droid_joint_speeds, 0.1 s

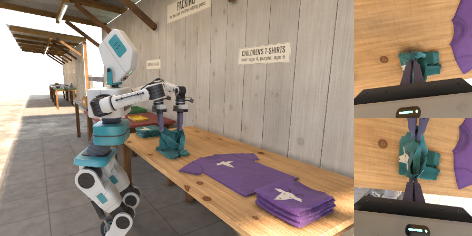R joints 105 10 -91 108 -80 89 67, 355 19 156, 9 -2 -100, 50 -86 6, 3. L joints 110 29 -107 93 -69 78 90, 475 100 142, -2 -10 -99, 50 -86 8, 5. Torso joints 295. Base. Camera 461 -1517 506, 0 98 -18, 100 0 0

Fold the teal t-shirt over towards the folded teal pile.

[0.18, -0.41, 0.03, -0.20, 0.17, -0.01, 0.21, 0.96, 0.12, 0.40, 0.01, 0.37, 0.02, 0.05, -0.01, 0.95, 0.001, 0.000, 0.000, 0.00]
